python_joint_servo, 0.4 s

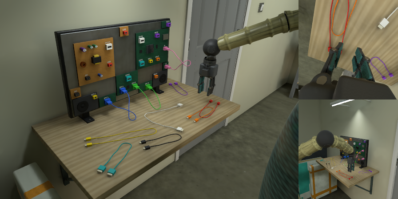R joints 136 46 32 104 -63 -64 -70, 734 -347 80, 2 1 -100, 96 28 2, 40. Torso joints 549. Camera 14 575 589, 71 -54 -45, -60 -80 1
arm.servo_j([2.377, 0.802, 0.566, 1.813, -1.104, -1.125, -1.222])
arm.gripper.move(0.040)
torso.move(0.549)

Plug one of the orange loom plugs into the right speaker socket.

arm.servo_j([2.375, 0.877, 0.520, 1.812, -1.154, -1.123, -1.297])
